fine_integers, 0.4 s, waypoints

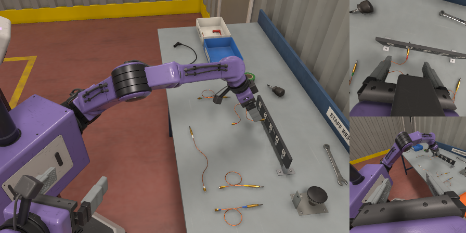R 387 -60 362, -26 90 -35, 96 28 2, 94. L 546 585 105, 40 30 -87, 59 -81 0, 86. Camera 706 -239 819, -37 63 -69, 87 50 -1
38663,-5977,36179,-11984,-16324,-8625,9400,54641,58497,10493,-27444,-8997,-7288,8565

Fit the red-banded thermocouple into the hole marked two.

38619,-5999,36208,-11982,-16325,-8638,9400,52074,56612,14273,-27513,-9022,-7114,9364
